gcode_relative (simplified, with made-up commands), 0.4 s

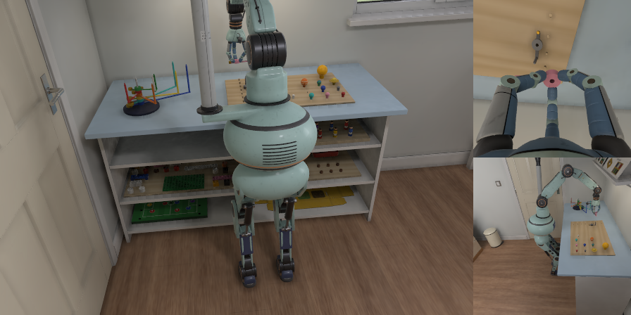R 537 34 934, -1 3 -100, 43 90 2, 23, tips 0 -19 146, 17 9 146, -17 11 146. Base. Camera -1275 254 1536, 84 -9 -54, -14 -99 -5

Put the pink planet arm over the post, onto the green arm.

G91 G1 X-22.1 Y82.2 Z31.8 A-0.8 B-0.1 C-15.7 S8.0
